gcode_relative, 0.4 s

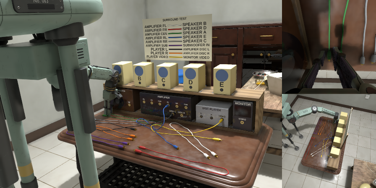R 862 318 22, 2 21 -98, -100 8 0, 23. Base. Camera -380 -588 562, 85 45 -28, 45 -89 -8

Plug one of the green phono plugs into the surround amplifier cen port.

G91 G1 X0.3 Y-0.5 Z-1.2 A0.0 B0.0 C0.0 S0.0
